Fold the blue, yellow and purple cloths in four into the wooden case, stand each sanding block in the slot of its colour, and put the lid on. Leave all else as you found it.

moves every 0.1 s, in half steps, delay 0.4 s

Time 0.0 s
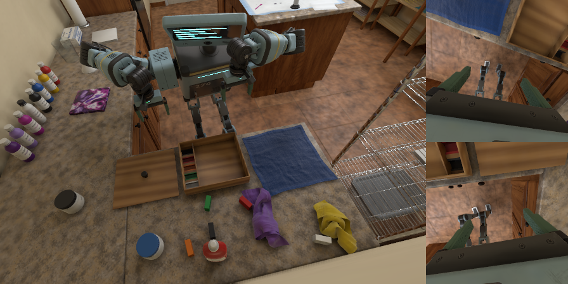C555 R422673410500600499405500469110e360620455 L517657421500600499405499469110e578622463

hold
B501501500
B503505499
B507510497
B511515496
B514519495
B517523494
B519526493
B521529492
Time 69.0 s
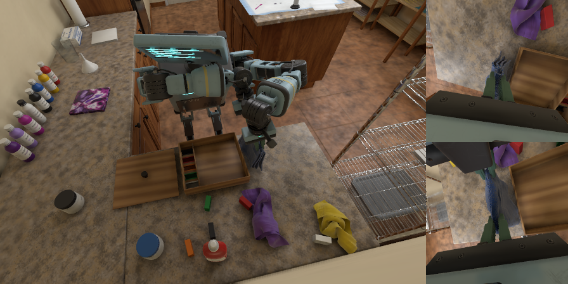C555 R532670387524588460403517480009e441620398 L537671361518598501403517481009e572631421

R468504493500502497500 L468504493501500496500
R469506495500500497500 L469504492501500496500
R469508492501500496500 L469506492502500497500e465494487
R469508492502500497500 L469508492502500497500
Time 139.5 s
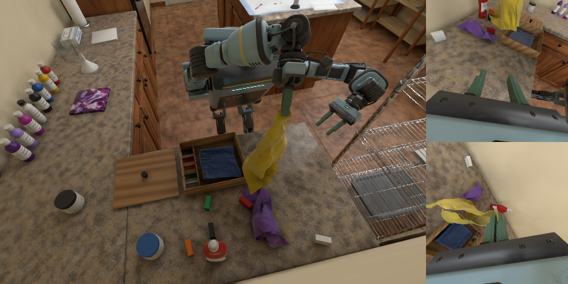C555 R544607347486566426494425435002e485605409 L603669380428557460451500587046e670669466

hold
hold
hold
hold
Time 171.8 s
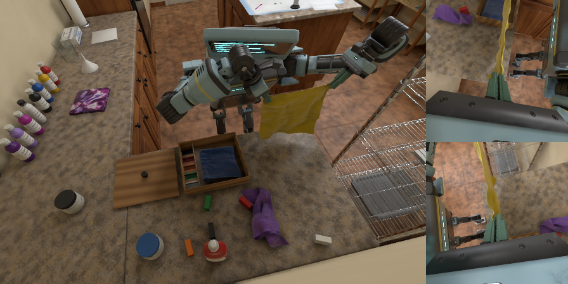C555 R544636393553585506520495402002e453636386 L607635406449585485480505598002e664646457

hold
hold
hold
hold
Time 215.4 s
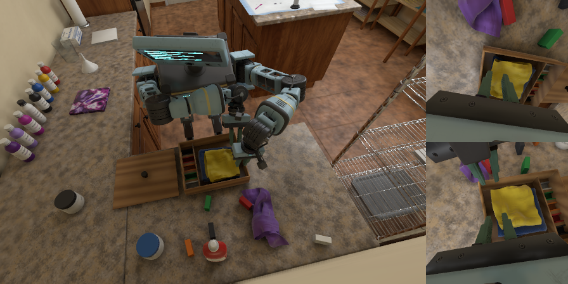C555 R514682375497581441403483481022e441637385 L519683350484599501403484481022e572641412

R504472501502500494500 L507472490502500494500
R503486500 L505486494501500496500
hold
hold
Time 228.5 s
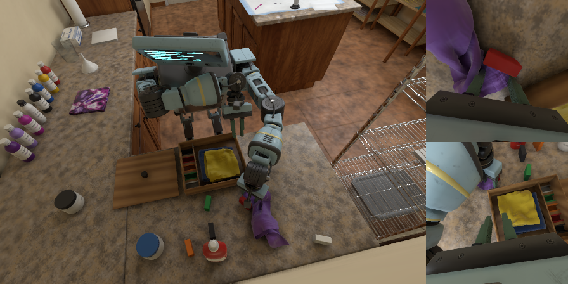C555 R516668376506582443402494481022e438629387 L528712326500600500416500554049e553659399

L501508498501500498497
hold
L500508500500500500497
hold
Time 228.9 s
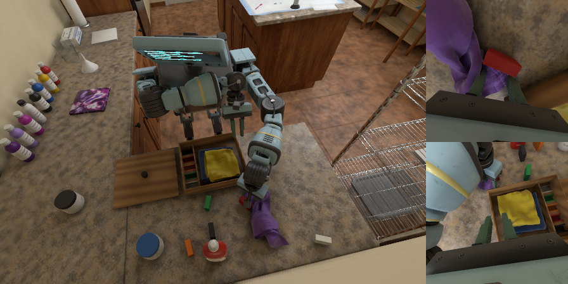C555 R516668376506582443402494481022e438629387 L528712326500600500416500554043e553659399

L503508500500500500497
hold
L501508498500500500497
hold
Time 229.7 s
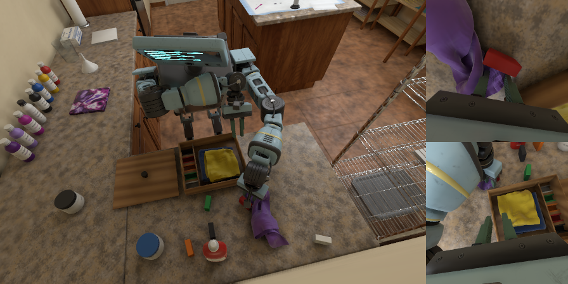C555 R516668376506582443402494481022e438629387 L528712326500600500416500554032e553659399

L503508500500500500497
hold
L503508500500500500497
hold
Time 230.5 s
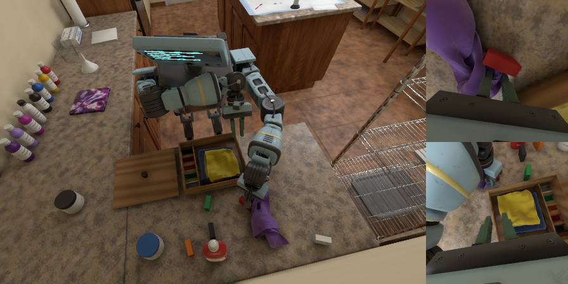C555 R516668376506582443402494481022e438629387 L528712326500600500416500554021e553659399

L503508500500500500497
hold
L501508498500500500497
hold
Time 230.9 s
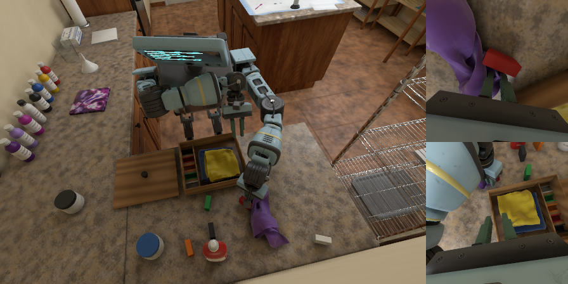C555 R516668376506582443402494481022e438629387 L528712326500600500416500554015e553659399

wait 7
L503508500501500498496
hold
L501506498500500500500
hold
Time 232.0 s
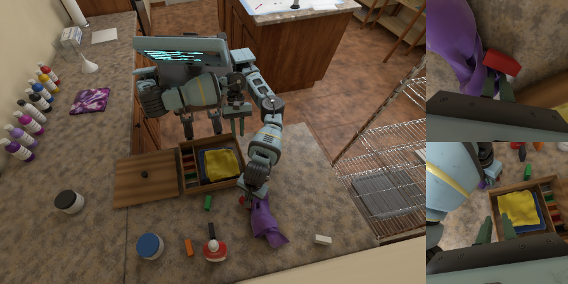C555 R516668376506582443402494481022e438629387 L528712326500600500416500554012e553659399

L500506500500500500497
hold
L500506500500500500497
hold
hold
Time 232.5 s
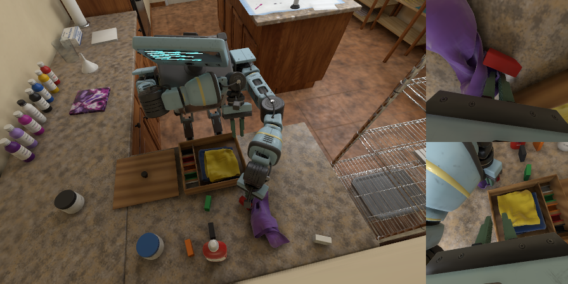C555 R516668376506582443402494481022e438629387 L528712326500600500416500554009e552659399

L502496501
L504490501
L506482502500500500504
L506474505
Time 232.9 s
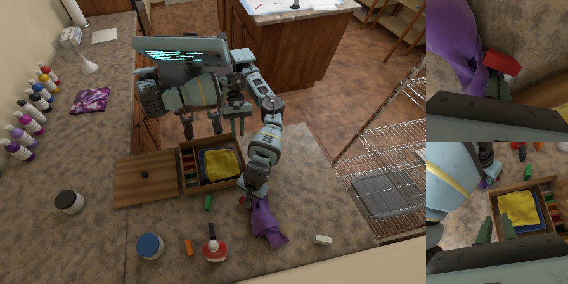C555 R516668376506582443402494481022e438629387 L528712326500600500416500554002e552659399

L508468506
L508468506
L511472506499502502500
L512472507496504502500
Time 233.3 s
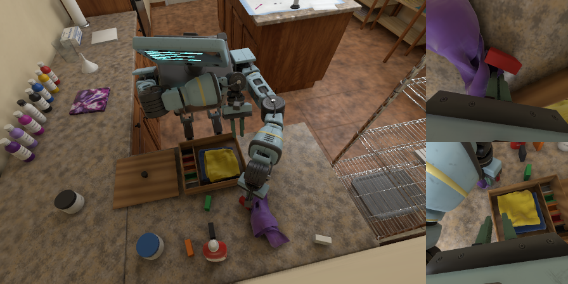C555 R516668375506582443402494481022e438629387 L529710327500600500416500554003e553658400

L514472508495504504500
L514474508495504504500
L514476508496506505500
L514474508496506505500
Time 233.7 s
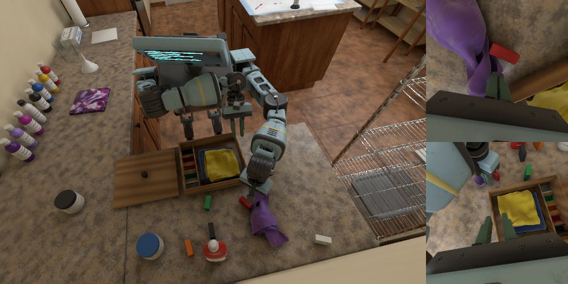C555 R516668376506582443402494481022e438629387 L530703328499600499416500555003e556655401

L514474508495504504500
L516474509495504504500e525482516
L514474508495504504500
L514474508495504504500
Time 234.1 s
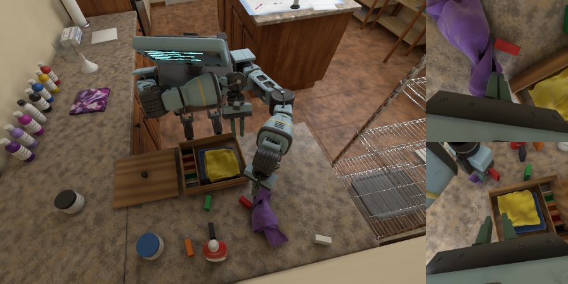C555 R516668376506582443402494481022e438629387 L534697330496600496418500558003e562652404

L511480506495504504500
L506486505498504503500
L505494504
L502498501
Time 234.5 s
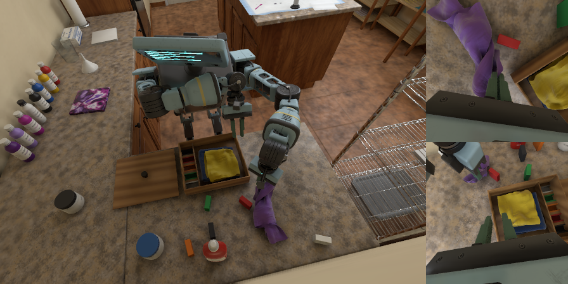C555 R516668376506582443402494481022e438629387 L537691332493599491421500561003e569648408

hold
hold
hold
hold
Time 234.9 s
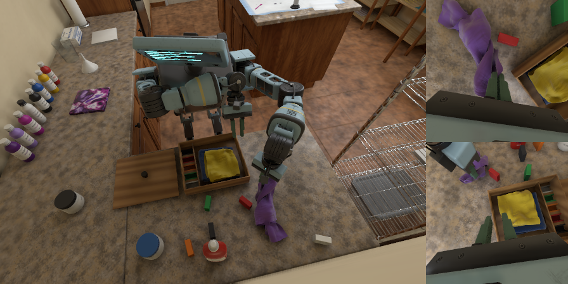C555 R516668376506582443402494481022e438629387 L539688333491599490422499562003e571648409

B500502500
B500506500
B501511500
B501516500
B502521500
B502524500
B502528500
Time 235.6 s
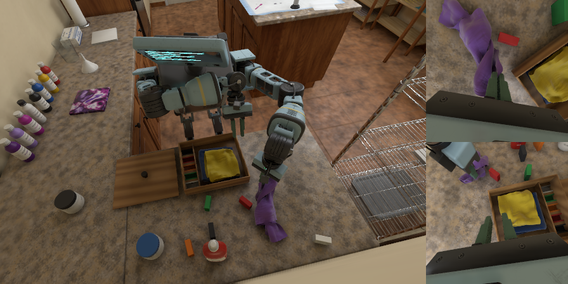C555 R517668376506582443402494481022e439629388 L539688333491599490422500562003e571648409

B502531501
B502533501
B502534500
B502536500
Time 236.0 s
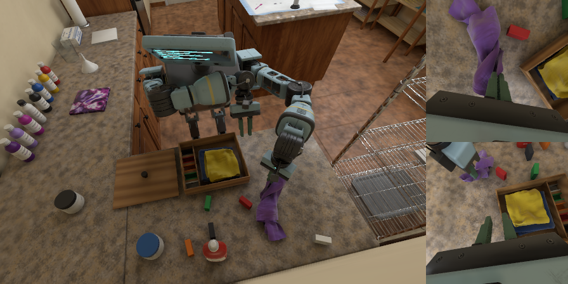C555 R526668377506582443402494481022e447629389 L548688334491599490422500562003e580648410

B502536500
B503536500
B503535500
B502533500
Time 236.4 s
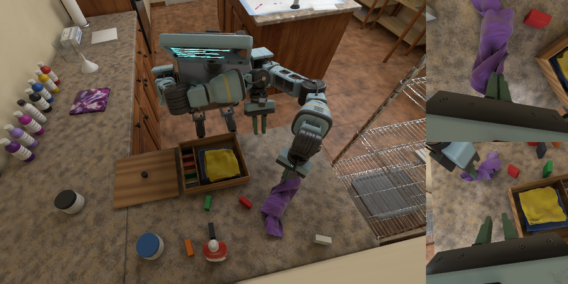C555 R540668379506582443402494481022e462629390 L563688336491599490422499562003e595648412

B502531501
B502528501
B502524500
B501521500
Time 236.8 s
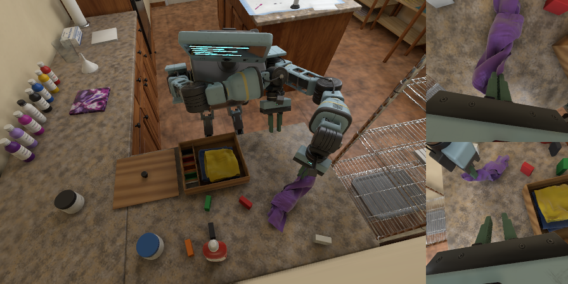C555 R556668381506582443402494481022e478629392 L579688338491599490422499562003e611648414

B501517500
B501511500
B500506500
hold
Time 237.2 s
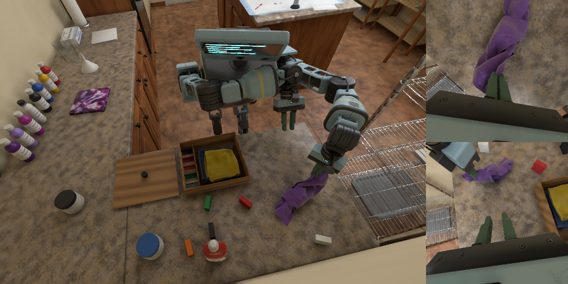C555 R569668382506582443402494481022e490629394 L592688339491599490422499562003e623648416

hold
hold
hold
hold
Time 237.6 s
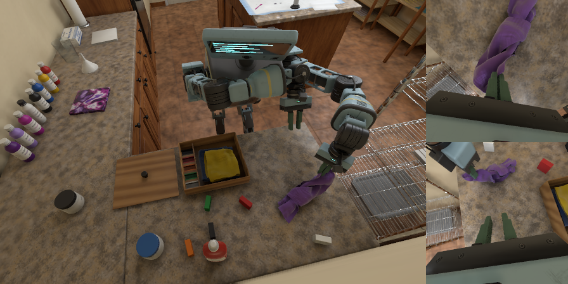C555 R575668383506582443402494481022e496629395 L598688340491599490422499562003e629648416

hold
R493500500498496499513 L499486502499502502500
R485500496497492498500 L498472503495504504500
R476500495495488496500 L496456505492506507500
R472500494494484495500 L495444506491508508500
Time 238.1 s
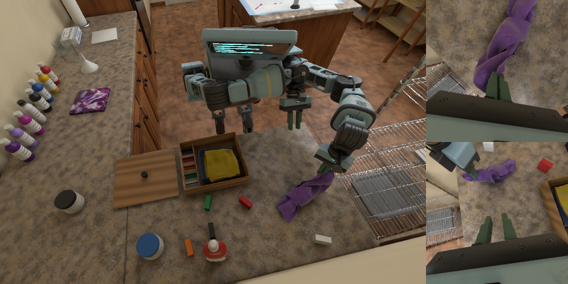C555 R574668383506582443402494481022e496629395 L597688340491599490422499562003e629648417

R468498493493484492500 L495438506491510508500
R468498493493484492500 L494438508491510508500
R468500493494484495500 L492440507490510510500e508476513
R470500493494484495500 L495440506490510510500
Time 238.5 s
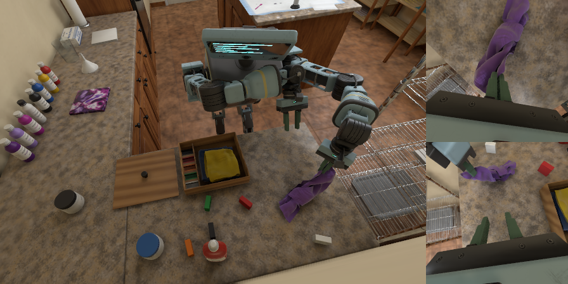C555 R571668383511580442403495475035e491630393 L597682341488598487424499564003e630646418

R470500493494482495500 L495438506490510510500
R469500492494482495500 L492438507491508508500
R467500491494484495500 L492438507491508508500
R469500492494484495500e442510494 L493440510491510508500
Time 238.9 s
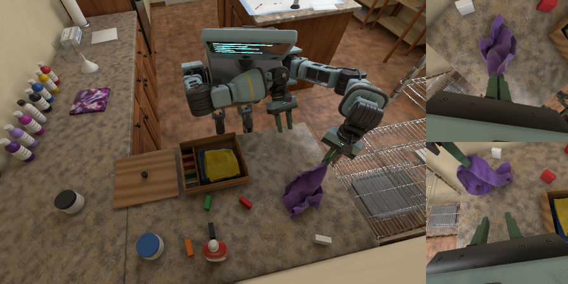C555 R564668381523576440407498463035e479631389 L595669342480596481429499570003e632642421

R473500490492484494500e441510496 L493438510492510511500
R476500489493484492500 L492438511492508511500
R478500489495482494500 L490440513492508511500
R481500489495482494500 L490440513492508511500
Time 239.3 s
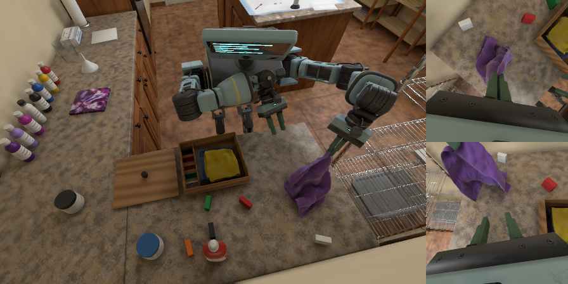C555 R557668379533572439413499451035e466634386 L594655344472593476434500575003e632638423

R483500490495484494500 L490440513490508513500e499478512
R481500489494484495500 L489440514490508513500
R481500489492484494500 L491440516493506512500
R482500487493484492500 L489438514493506512500
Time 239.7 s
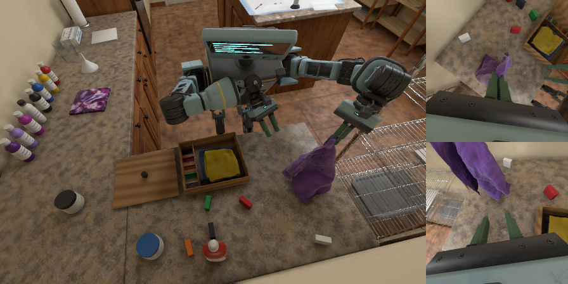C555 R552668377545567441420501440035e454637385 L592641347463588472439499579003e632634424

R481500486495482494500 L488440513490508513500
R481500486495482494500 L489440514490508513500
R481500489493484492500 L489438514492508511500
R483500490493484492500 L489440514492508511500
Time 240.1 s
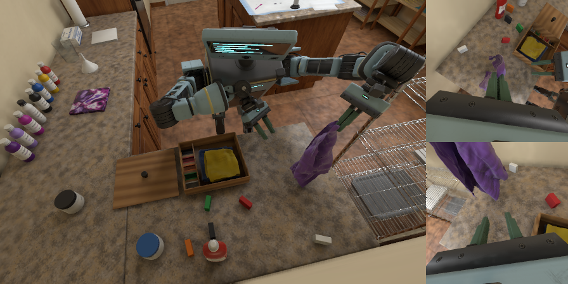C555 R548668375555562444428501430035e443643386 L590628350453582468443499582003e631629426

R486500489495486496500 L490452513493506510500
R490500493497490498500 L494468508495504506500
R495500496 L498484503
hold
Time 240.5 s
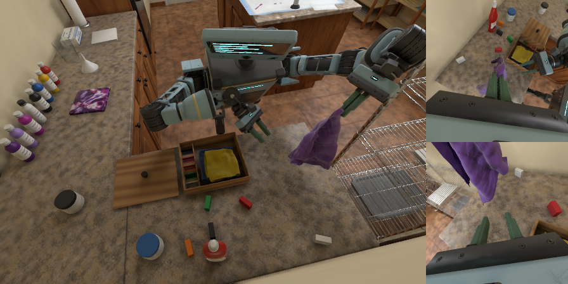C555 R544668372565556449438501421035e432649388 L588614353443575466448500586003e628625427

hold
hold
hold
hold
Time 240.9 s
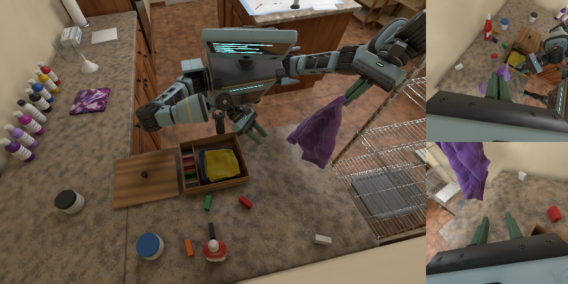C555 R541668370570553453444500417035e426652390 L586606355438571466451500587003e626622428

hold
hold
hold
hold
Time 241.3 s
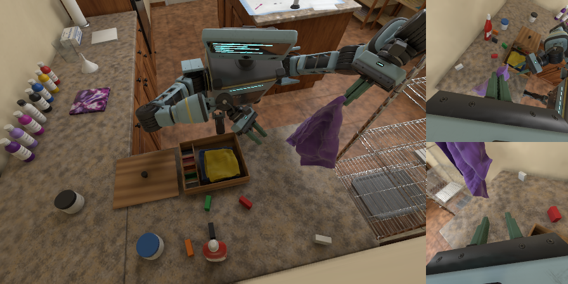C555 R541668370570553453444500417035e426652390 L586606355439571465451500587003e626622428

hold
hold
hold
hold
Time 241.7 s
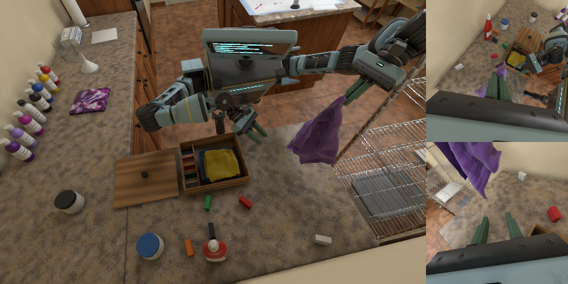C555 R541668370570553453444500417035e426652390 L586606355439571465451500587003e626622428

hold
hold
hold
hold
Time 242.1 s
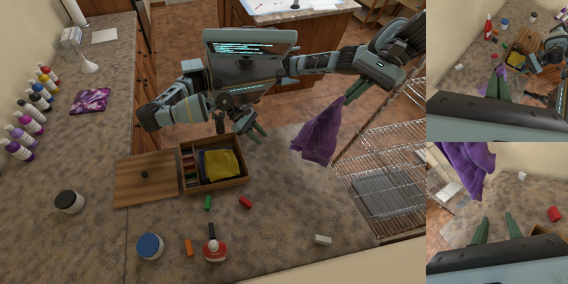C555 R541668370570553453444500417035e426652390 L586606355439571465451500587003e626622428

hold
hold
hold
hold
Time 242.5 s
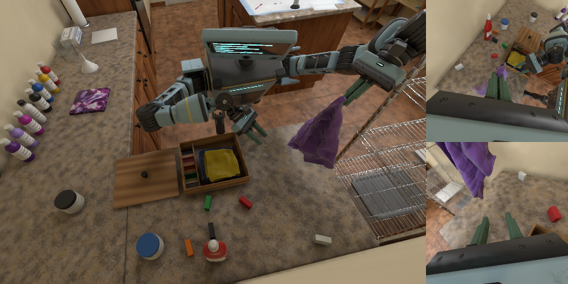C555 R541668370570553453444500417035e426652390 L586606355439571465451500587003e626622428

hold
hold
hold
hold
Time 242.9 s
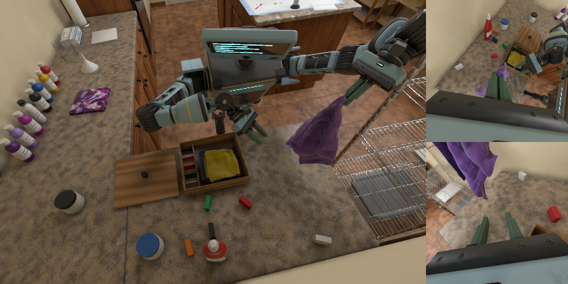C555 R541668370570553453444500417035e426652390 L586606355439571465451500587003e626622428

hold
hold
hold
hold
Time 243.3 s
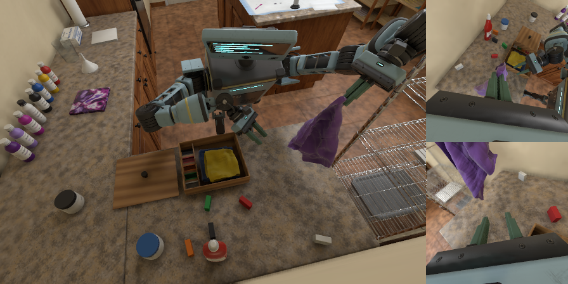C555 R541668370570553453444500417035e426652390 L586606355439571465451500587003e626622428

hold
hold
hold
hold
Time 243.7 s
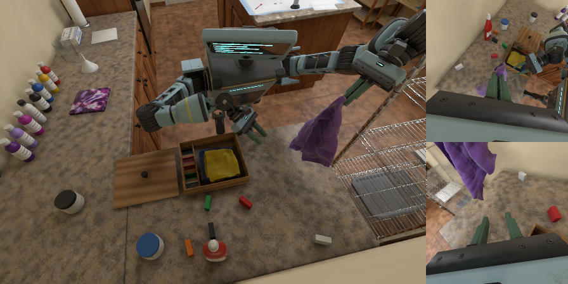C555 R541668370570553453444500417035e426652390 L586606355439571465451500587003e626622428

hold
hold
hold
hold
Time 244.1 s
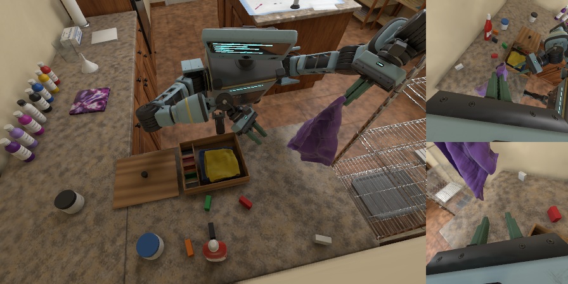C555 R541668370570553453444500417035e426652390 L586606355439571465451500587003e626622428

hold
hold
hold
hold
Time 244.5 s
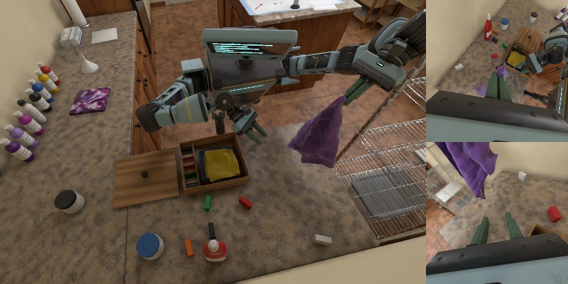C555 R541668370570553453444500417035e426652390 L586606355439571465451500587003e626622428

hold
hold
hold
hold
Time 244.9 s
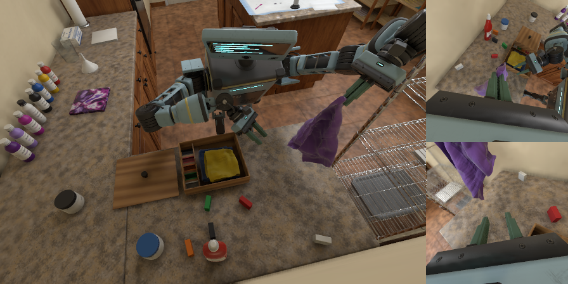C555 R541668370570553453444500417035e426652390 L586606355439571465451500587003e626622428

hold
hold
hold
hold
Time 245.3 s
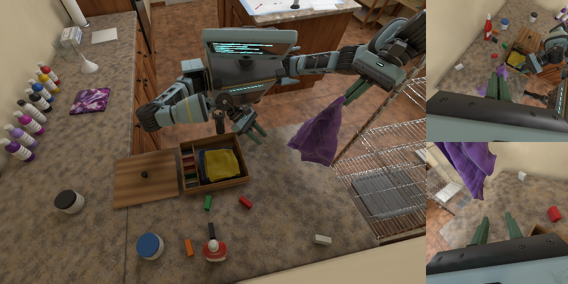C555 R541668370570553453444500417035e426652390 L586606355439571465451500587003e626622428

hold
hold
R501494496500492500503 L502498504499502502500
R503484492498484499500e487494508 L502498507499504502500
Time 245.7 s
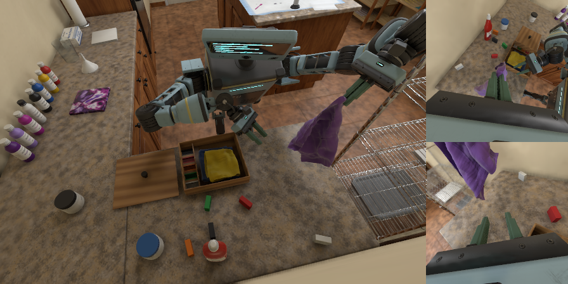C555 R541668370570553453444500417035e426652390 L586606355439571465451500587003e626622428

R504476488500476497500 L504500511500506500500
R504470485500468497500 L505500514501508498500
R503466482500464497500 L505502514502510501500
R503464482500464497500 L504500515502510501500
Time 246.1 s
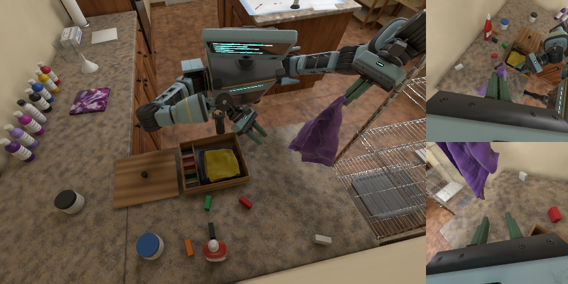C555 R541667370571553455447500416035e426652390 L586606355438571466452500588003e627622428

R506468485500466497500 L506500515500510500500
R510470487500466497500 L506500515500510500500
R514472488501466498500 L505500514500510500500e502498507
R516474489506468499500 L505500514500508500500
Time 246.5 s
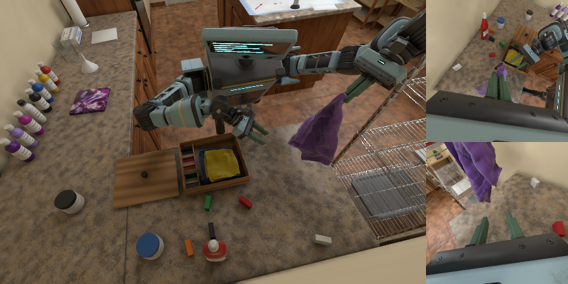C555 R542661367581552472467500406038e423652391 L587606358436571469457500590003e628623428

R520478493517474500500 L505500514500508500500
R524478495526480502500e553494479 L505500514500508500500
R526480495529482504500 L506500512500508500500
R528482496529482504500 L505500514500508500500
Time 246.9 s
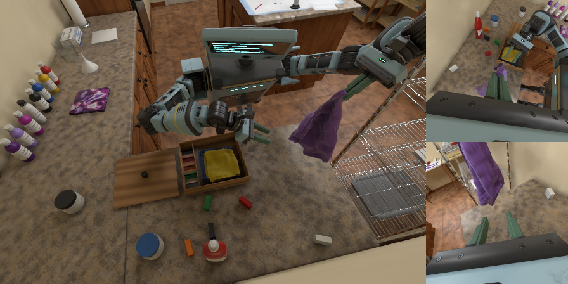C555 R545653363586551497495502400038e431656387 L589606361434571475464500593003e629623429

R531482498529482504500 L505500514500508500500
R532482497529484504500 L505500514500510500500
R532482497529484504500 L505500514500510500500
R532482497529484504500 L504500511500508500500
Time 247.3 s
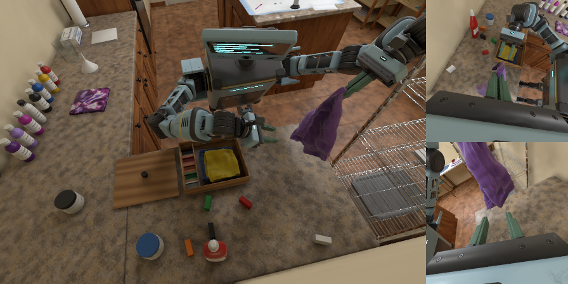C555 R550648362584551521511521403038e444655382 L590606364433571479470500595003e630623429

R527484497523486502500 L503500510500506500500
R518490499516490502500 L502500507500504500500
R508496499509496502500
hold
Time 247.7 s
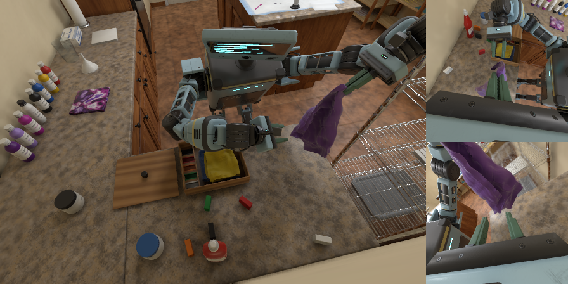C555 R556644362578547541522541411038e457654380 L591606367431571483476500597003e630624429

L499500502
hold
hold
hold
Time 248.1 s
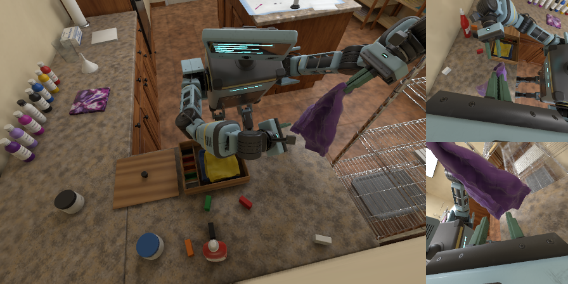C555 R560642361574542553528553420038e469653380 L592606368431571485479500598003e630624429

hold
hold
hold
hold
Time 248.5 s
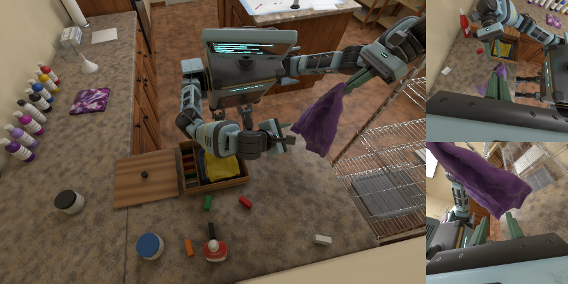C555 R560642361574542553527553420038e468653380 L591606369431571485479500598003e631624430

hold
hold
hold
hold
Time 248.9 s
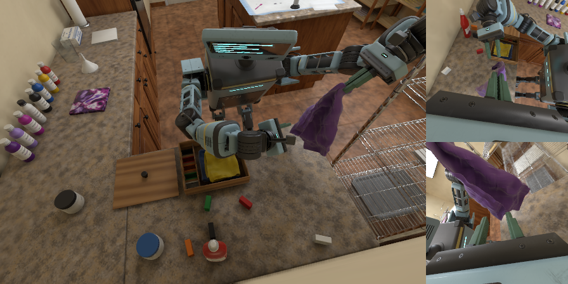C555 R560642361574542553527553420038e468653380 L591606369431571485479500598003e631624430

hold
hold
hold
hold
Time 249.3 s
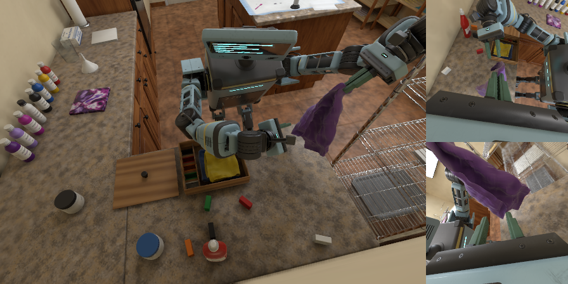C555 R560642361574542553527553419038e468653380 L591606369431571485479500598003e631624430

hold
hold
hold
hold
